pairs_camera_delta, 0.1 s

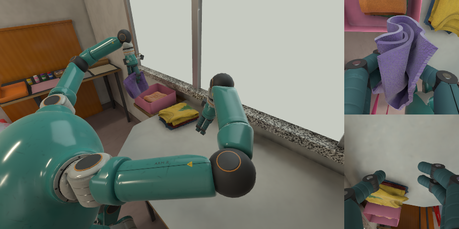R 145 47 737, -6 61 79, -64 58 -50, 49, tips 0 -34 145, 12 32 147, -12 33 147. L -204 -194 993, 18 88 44, 61 25 -75, 7, tips 0 12 144, 12 -12 146, -12 -12 146. Base. Camera 598, -8 -83 -56

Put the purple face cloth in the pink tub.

R: position x=+0 y=+0 z=+0 grip=+1 index index_x=+0 index_y=+0 index_z=+0 middle middle_x=+0 middle_y=+0 middle_z=+0 | L: position x=+19 y=-8 z=+9 rotation rx=+0.5 ry=-0.1 rz=+0.0 grip=-7 thumb thumb_x=+0 thumb_y=-8 thumb_z=-4 index index_x=+0 index_y=+8 index_z=-3 middle middle_x=+0 middle_y=+8 middle_z=-3
